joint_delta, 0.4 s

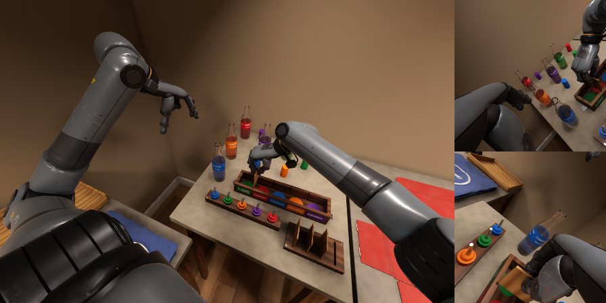R joints 82 3 -67 53 102 -59 -46, 551 246 117, 1 4 -100, -21 98 4, 0, tips 16 39 123, 24 53 125, 6 54 124, -14 43 56. L joints -13 64 50 132 79 -99 18, 400 456 327, 0 0 -100, -100 0 0, 96, tips 17 13 122, 29 -106 123, 6 -107 125, -13 -40 67. Torso joints 687. Base. Head 38 40. Camera 117 52 602, 60 47 -64, 61 -79 0

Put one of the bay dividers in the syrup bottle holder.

R497494492490505507492500t504526488i499486494m500490494r500500500 L500500500499500500499500t500500500r500500500
